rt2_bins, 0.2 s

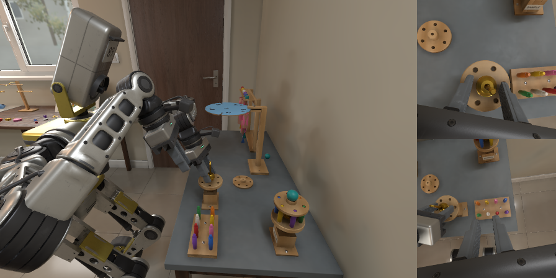R 425 -173 251, 43 5 -90, 13 -99 0, 21. L 476 -29 117, 43 -11 -90, -25 -97 0, 42. Base. Camera 527 -586 513, -9 90 -42, 100 9 -1

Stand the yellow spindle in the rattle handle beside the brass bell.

0 138 130 118 128 128 128 207 116 132 133 128 128 128 157 128 128 128
